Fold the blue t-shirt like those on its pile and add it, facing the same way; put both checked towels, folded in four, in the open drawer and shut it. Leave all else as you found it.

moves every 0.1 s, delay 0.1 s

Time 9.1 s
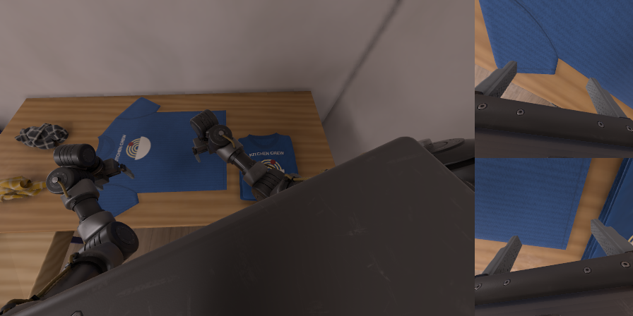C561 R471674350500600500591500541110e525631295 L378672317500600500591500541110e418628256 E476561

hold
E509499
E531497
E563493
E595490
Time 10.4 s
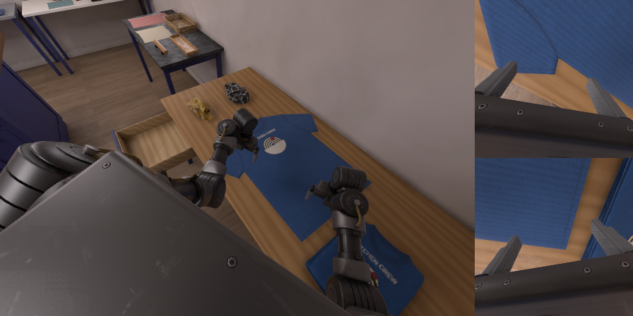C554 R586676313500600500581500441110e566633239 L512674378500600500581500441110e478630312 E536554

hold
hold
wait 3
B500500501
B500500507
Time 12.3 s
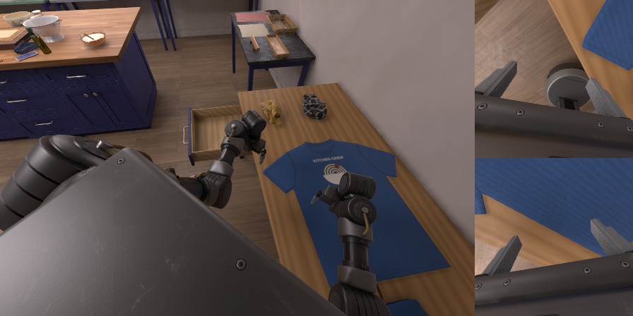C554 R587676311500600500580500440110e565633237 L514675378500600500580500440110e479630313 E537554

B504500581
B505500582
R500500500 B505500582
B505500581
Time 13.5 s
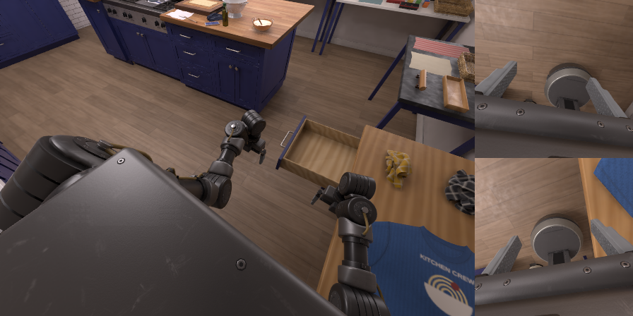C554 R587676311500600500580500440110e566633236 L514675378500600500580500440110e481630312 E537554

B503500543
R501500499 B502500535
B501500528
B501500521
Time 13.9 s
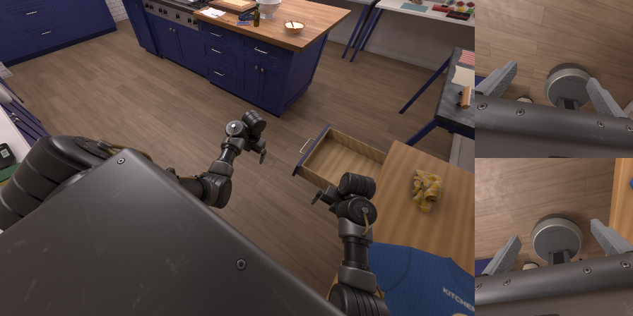C554 R587676311500600500580500440110e566633237 L514675378500600500580500440110e479630313 E537554

L501500499 B501500513
R501500499 B501500505
B507500500
R501500499 B517500499
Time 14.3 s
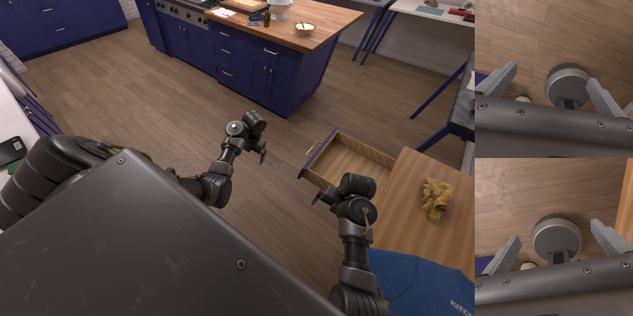C554 R588676311500600500580500440110e566633238 L515674378500600500580500440110e480630313 E537554

B529500500
L503502503 B540500500
B549500500
B556500501
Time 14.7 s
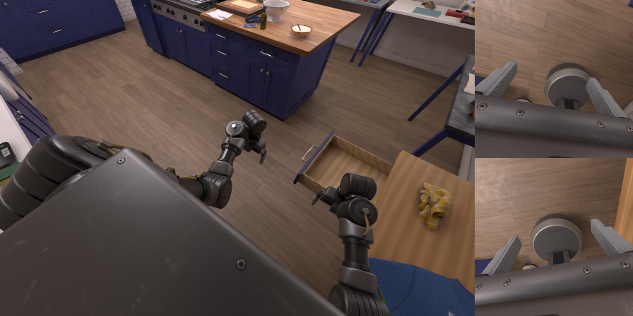C554 R588676311500600500580500440110e566633237 L515674378500600500580500440110e480630313 E537554

B561500501
B564500500
B563500499
B560500499
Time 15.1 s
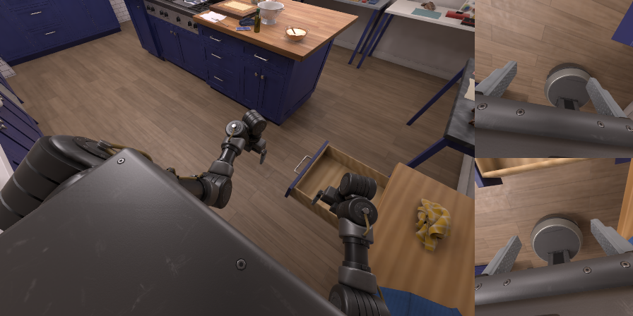C554 R587676311500600500580500440110e563633234 L514674377500600500580500440110e477630310 E537554

B555500499
B548500500
B539500500
B528500500
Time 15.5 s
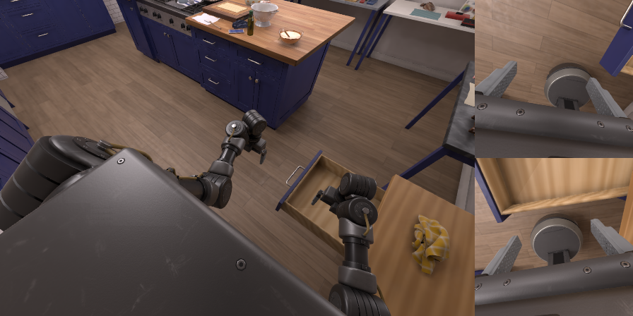C554 R587676311500600500580500440110e565633236 L514675377500600500580500440110e479630312 E537554

B515500500
B505500499
B500500494
B500500488
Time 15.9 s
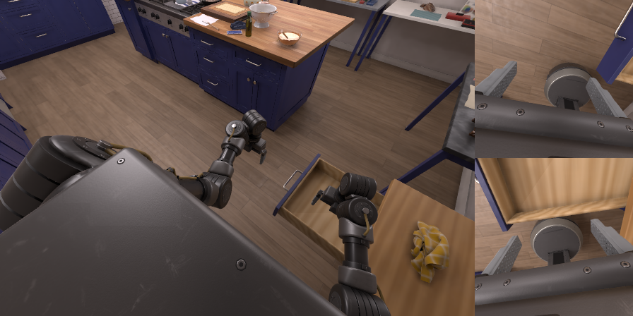C554 R588676311500600500580500440110e566633238 L515674378500600500580500440110e480630313 E537554

B500500481
B501500475
L502501501 B502500469
R501500499 L501500500 B502500463
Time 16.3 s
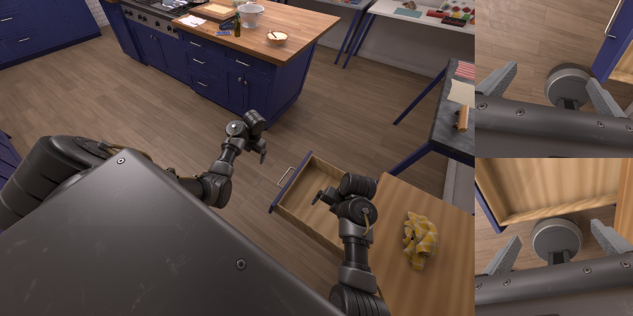C554 R587676311500600500580500440110e566633237 L515675377500600500580500440110e479630312 E537554

B501500458
B501500453
L501499499 B502500448
B503500443
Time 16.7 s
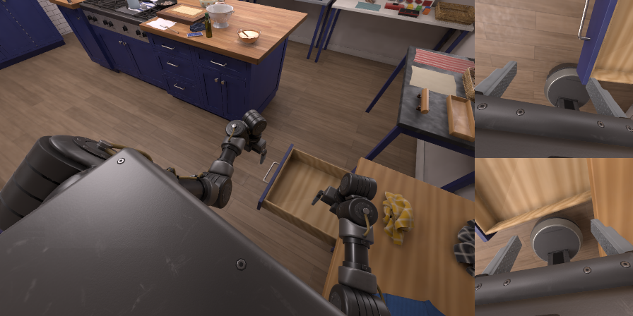C554 R588676311500600500580500440110e566633237 L515674378500600500580500440110e480630313 E537554

R501500500 B503500438
B503500434
B503500430
B503500426
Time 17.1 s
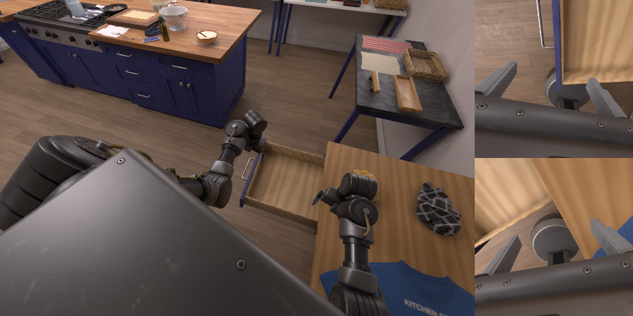C554 R588676311500600500580500440110e566633237 L515674377500600500580500440110e480630313 E537554

L501500499 B503500424
B503500422
B503500419
B503500418
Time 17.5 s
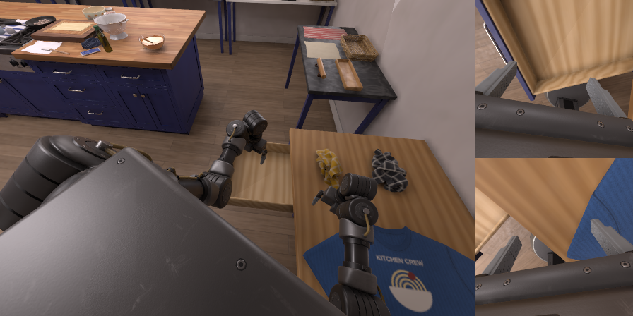C554 R588676310500600500580500440110e566633237 L515675377500600500580500440110e479630313 E537554

B503500416
B504500415
B504500417
B503500416
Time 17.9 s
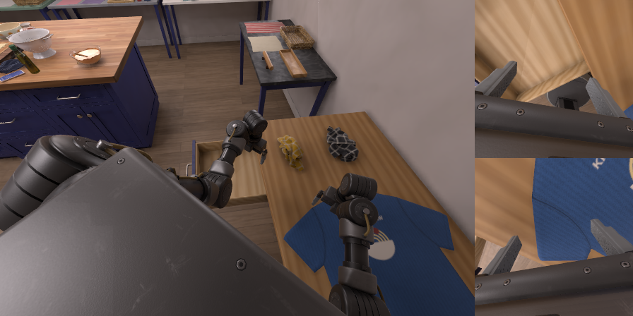C554 R588676311500600500580500440110e565633239 L515675377500600500580500440110e476630312 E537554

B503500417
B504500420
B504500422
B503500423
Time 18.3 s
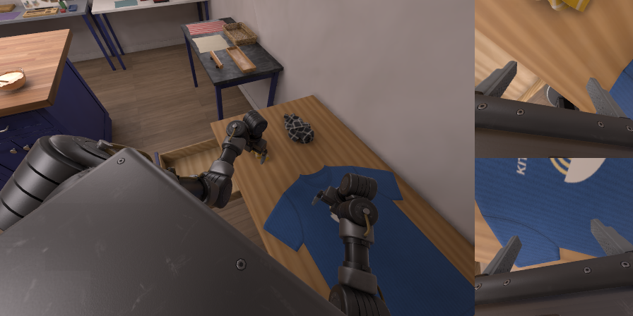C554 R588676311500600500580500440110e566633237 L515675378500600500580500440110e479630313 E537554

R500500500 B503500425
B503500430
B503500434
L499499500 B503500438
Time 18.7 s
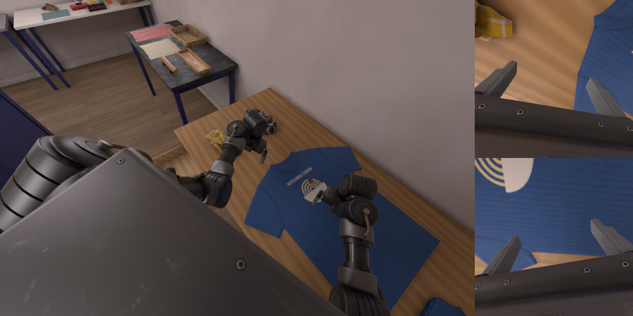C554 R588676311500600500580500440110e565633239 L515675378500600500580500440110e477630313 E537554

B502500443
L499500500 B502500447
B502500452
B502500458
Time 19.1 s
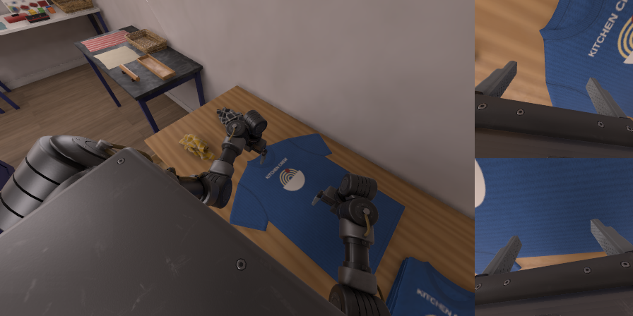C554 R588676311500600500580500440110e565633238 L515674378500600500580500440110e478630313 E537554

B502500464
R499500501 L499500500 B502500470
B501500476
B500500482
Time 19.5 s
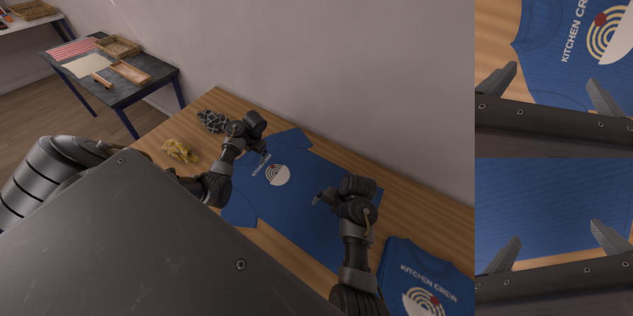C554 R587676311500600500580500440110e565633237 L515675377500600500580500440110e479630313 E537554

R499499500 L498500500 B500500488
hold
hold
hold
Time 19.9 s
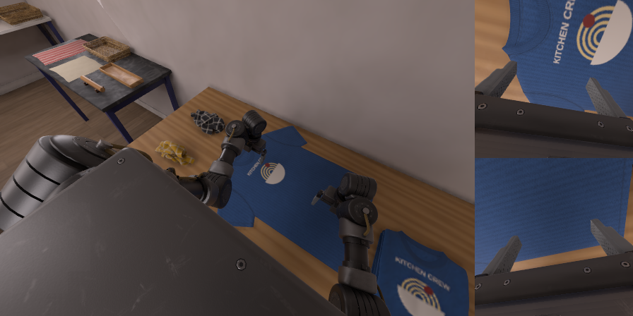C554 R587676311500600500580500440110e566633237 L514675378500600500580500440110e479630313 E537554

B500500500 E495500
E474501
E442503
E410504
